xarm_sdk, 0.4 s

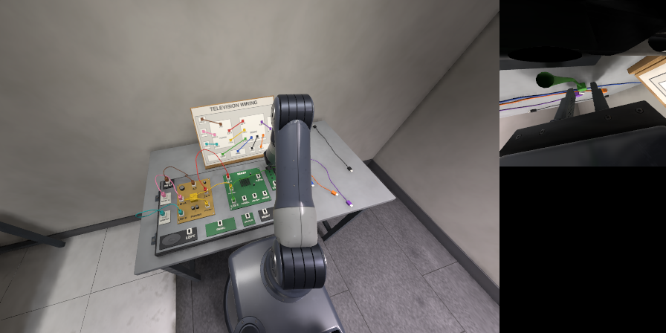R 558 -249 20, 35 -68 -64, 89 47 -1, 32. Base. Head -15 51. Camera 15 133 722, 61 -16 -78, -26 -97 0
arm.set_servo_cartesian([557.8, -249.1, 19.9, -179.4, 49.9, 118.2])
arm.set_gripper_position(245)
base.move(0.0, 0.0, 0.0)
head.move(-15.0, 50.9)

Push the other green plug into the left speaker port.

arm.set_servo_cartesian([559.0, -251.2, 13.7, -179.4, 50.0, 118.2])
head.move(-14.9, 50.9)
